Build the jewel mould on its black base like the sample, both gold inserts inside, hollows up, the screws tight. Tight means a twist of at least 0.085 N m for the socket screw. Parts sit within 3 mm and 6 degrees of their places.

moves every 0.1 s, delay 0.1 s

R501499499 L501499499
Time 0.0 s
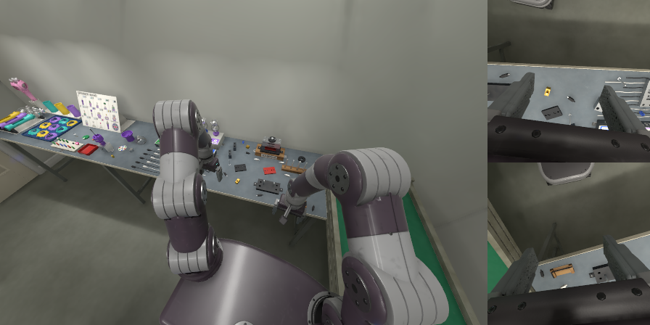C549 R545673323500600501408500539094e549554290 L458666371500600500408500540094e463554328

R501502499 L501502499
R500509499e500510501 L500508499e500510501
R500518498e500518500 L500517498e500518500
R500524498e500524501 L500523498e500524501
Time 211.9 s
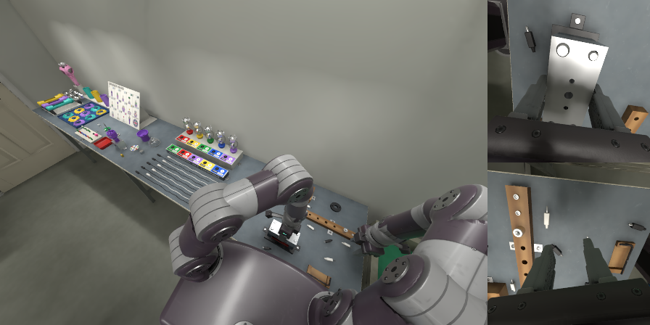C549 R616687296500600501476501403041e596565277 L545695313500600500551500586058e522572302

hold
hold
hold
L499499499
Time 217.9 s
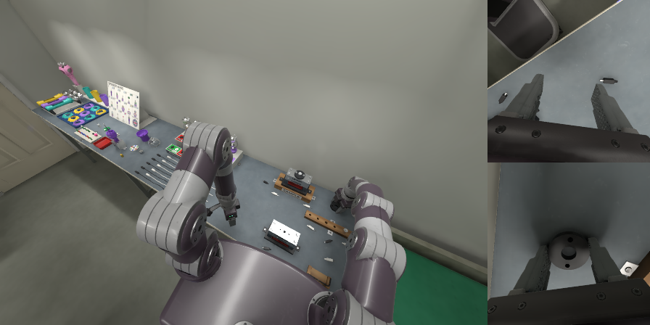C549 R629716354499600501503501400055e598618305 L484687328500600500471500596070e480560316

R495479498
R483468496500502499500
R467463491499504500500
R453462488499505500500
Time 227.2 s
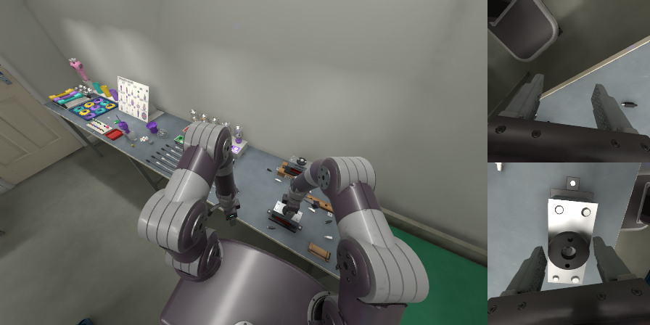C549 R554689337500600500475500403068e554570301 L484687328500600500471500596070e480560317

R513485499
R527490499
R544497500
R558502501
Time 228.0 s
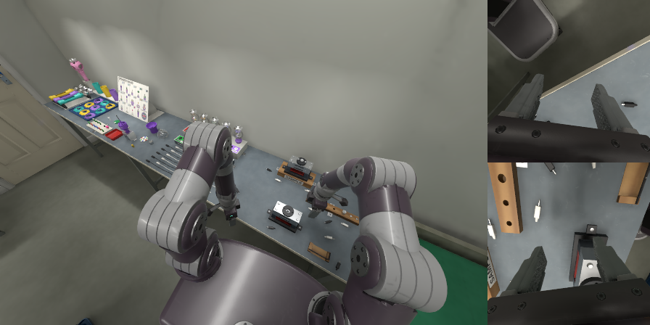C549 R588687338499600500475499403068e578573300 L484687328500600500471500596070e480560317

R567513501
R567514501500500499500
R567515501
R565517501
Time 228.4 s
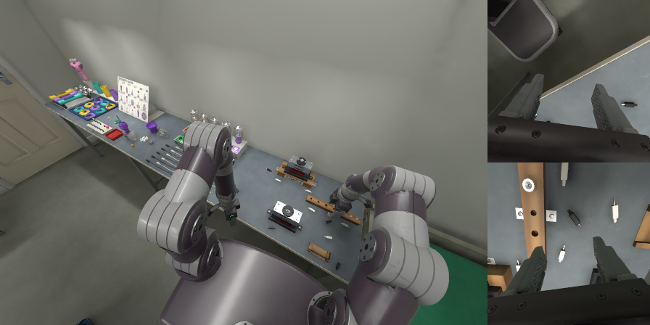C549 R612692339499600500475500403068e590580299 L484687328500600500471500596070e480560317

R562519501
R552519500
R536517500500501499500
R520513500
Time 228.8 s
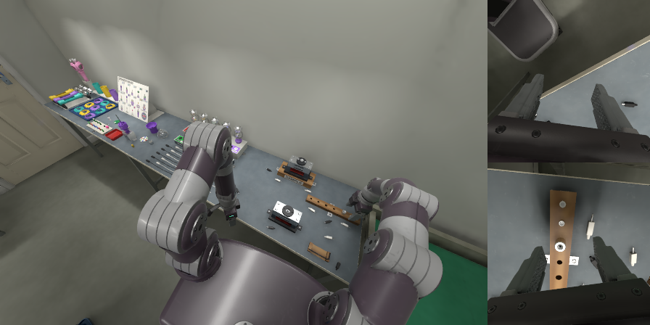C549 R639700339499600500475499403068e605600298 L483687328500600500471500596070e480560317

hold
R501501500
R499499500501500499500
hold
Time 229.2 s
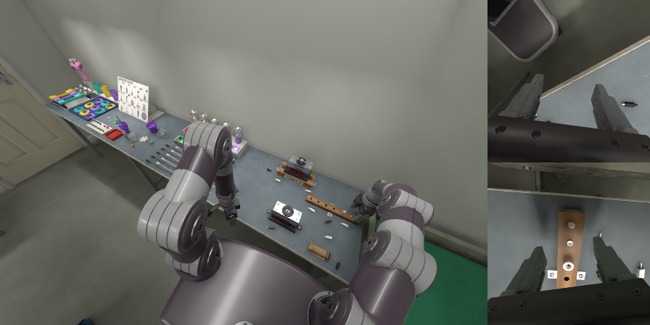C549 R642703339499600500474499403068e606602298 L484687328500600500471500596070e480560317

hold
R499503499500500500460
R498507499500500500460
R498512499500500500466
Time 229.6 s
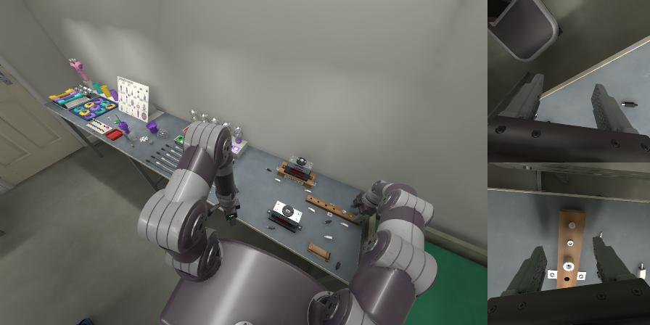C549 R642704339500600500474500403038e606603298 L484687328500600500471500596070e480560317

R498515499
R498514499
R499509499
R499504499
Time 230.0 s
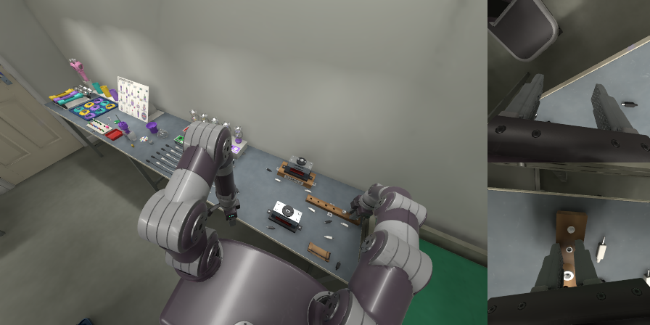C549 R642710339500600500474500403019e606608298 L484687328500600500471500596070e480560317

hold
hold
R499499499500500500480
hold
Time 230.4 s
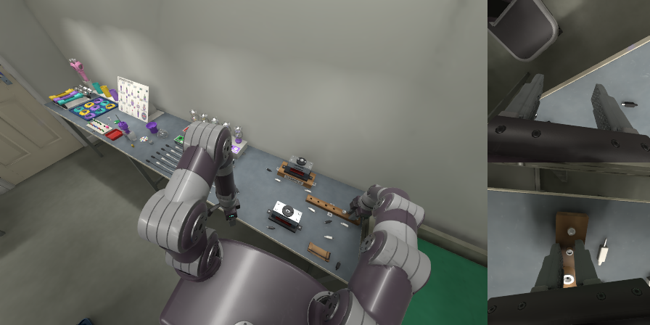C549 R642711339500600500474500403015e606609298 L484687328500600500471500596070e480560317

hold
hold
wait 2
R499492499
R499483499
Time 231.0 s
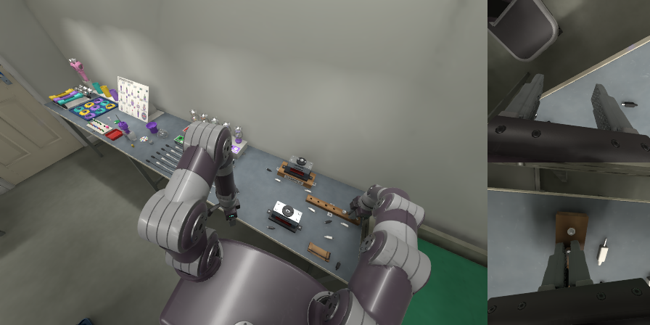C549 R642710339500600500474500403008e606608298 L484687328500600500471500596070e480560317

R498472500
R493466499
R481462499
R466462499
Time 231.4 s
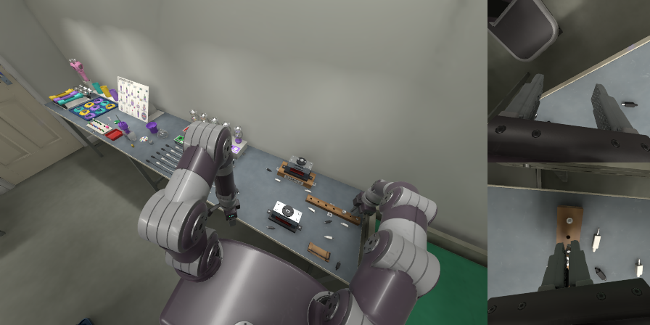C549 R638697339500600500474500403008e604595297 L483687328500600500471500596070e480560317

R453465500
R444471500
R439477499
R437481499
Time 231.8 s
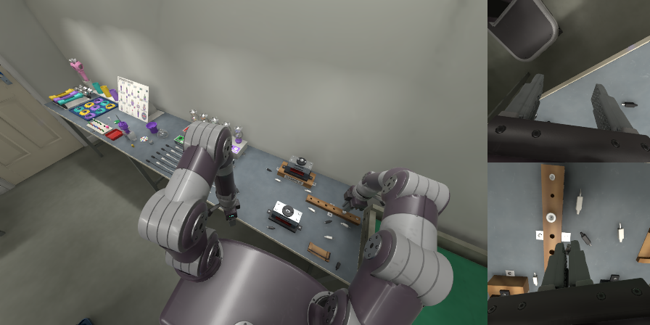C549 R621686339500600500474501403008e595581297 L484687328500600500471500596070e480560317

R436484499
R436487500
R436490499
R435491499500500500500
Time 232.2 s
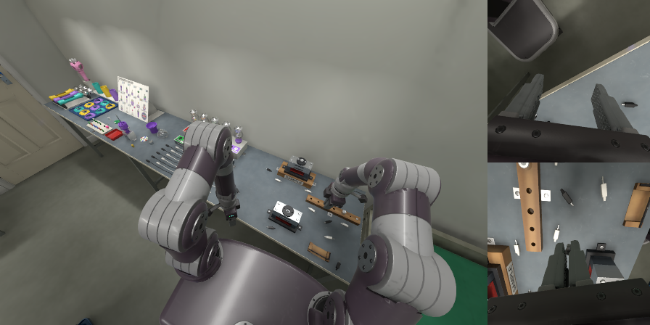C549 R591679339500600500474500404008e576568297 L484687328500600500471500596070e480560317

R435493499
R436495500
R439498499
R445500500
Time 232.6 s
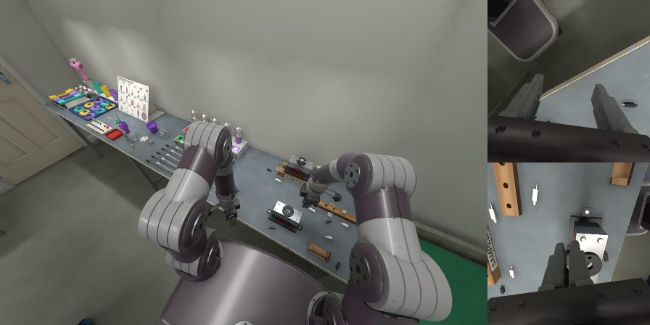C549 R566677339501600500474501404008e561564297 L484687328500600500471500596070e481560317

R454504499
R464506500
R478508500
R490509499
